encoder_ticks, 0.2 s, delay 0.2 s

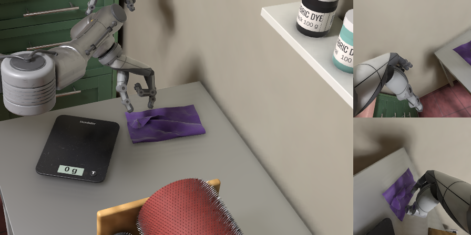R joints 69 72 -69 104 -135 81 -134, 644 -396 68, -3 -49 -87, 100 -7 0, 24, tips 14 23 134, 16 79 136, 7 47 80, -11 44 71. L joints 102 22 -73 72 -113 82 -108, 664 -133 205, 0 0 -100, -100 0 0, 104, tips 9 10 133, 25 -112 135, 6 -113 135, -11 -113 131. Torso joints 680. Camera 122 -1441 1047, 39 65 -65, 89 -45 9
2834,2872,1266,3230,509,2968,524,24,14,23,134,16,79,136,7,47,80,-11,44,71,3208,2296,1217,2863,760,2985,823,104,9,10,133,25,-112,135,6,-113,135,-11,-113,131,680

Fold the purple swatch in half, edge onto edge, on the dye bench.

2852,2824,1308,3099,541,3011,634,23,14,23,134,16,79,136,7,47,80,-11,44,71,3208,2296,1217,2862,760,2984,822,104,9,10,133,25,-112,135,6,-113,135,-11,-113,131,680
